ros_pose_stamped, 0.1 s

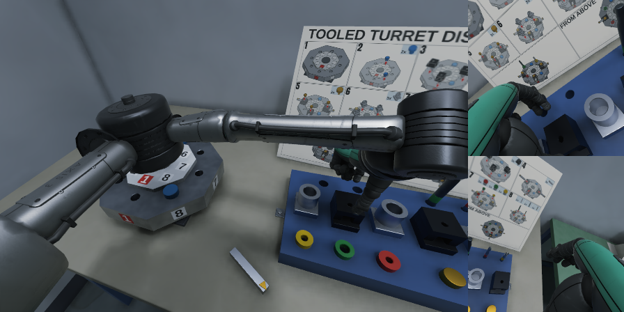R 372 -401 307, 0 1 -100, 90 -43 0, 96, tips 15 -12 123, 21 106 124, 4 106 125, -13 107 122, -28 104 102. L 447 -109 79, 1 0 -100, -100 1 -1, 63, tips 15 -8 124, 24 -86 125, 7 -86 125, -10 -40 66, -21 -39 59. Base. Head 17 32. Camera 155 27 381, 72 25 -65, 29 -96 -5
right_pose: {position: {x: 0.3724, y: -0.4005, z: 0.3068}, orientation: {x: -0.844, y: -0.536, z: -0.001, w: 0.003}}
right_gripper: {position: 0.0960}
right_thumb: {thumb_x: 0.0149, thumb_y: -0.0120, thumb_z: 0.1231}
right_index: {index_x: 0.0211, index_y: 0.1056, index_z: 0.1242}
right_middle: {middle_x: 0.0040, middle_y: 0.1063, middle_z: 0.1253}
right_ring: {ring_x: -0.0125, ring_y: 0.1067, ring_z: 0.1216}
right_little: {little_x: -0.0281, little_y: 0.1044, little_z: 0.1022}
left_pose: {position: {x: 0.4475, y: -0.1093, z: 0.0793}, orientation: {x: -0.703, y: 0.711, z: -0.002, w: 0.004}}
left_gripper: {position: 0.0634}
left_thumb: {thumb_x: 0.0146, thumb_y: -0.0079, thumb_z: 0.1245}
left_index: {index_x: 0.0237, index_y: -0.0863, index_z: 0.1253}
left_middle: {middle_x: 0.0067, middle_y: -0.0863, middle_z: 0.1248}
left_ring: {ring_x: -0.0096, ring_y: -0.0403, ring_z: 0.0664}
left_little: {little_x: -0.0210, little_y: -0.0394, little_z: 0.0592}
base: {forward: 0.0000, left: 0.0000, turn_left: 0.000}
head: {pan: 0.300, tilt: 0.555}

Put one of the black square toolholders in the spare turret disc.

right_pose: {position: {x: 0.3722, y: -0.4009, z: 0.3066}, orientation: {x: -0.844, y: -0.536, z: -0.001, w: 0.003}}
left_pose: {position: {x: 0.4467, y: -0.1097, z: 0.0700}, orientation: {x: -0.702, y: 0.712, z: -0.001, w: 0.004}}
left_gripper: {position: 0.0636}
left_thumb: {thumb_x: 0.0146, thumb_y: -0.0078, thumb_z: 0.1244}
left_index: {index_x: 0.0237, index_y: -0.0857, index_z: 0.1252}
left_ring: {ring_x: -0.0096, ring_y: -0.0402, ring_z: 0.0665}
left_little: {little_x: -0.0208, little_y: -0.0394, little_z: 0.0593}
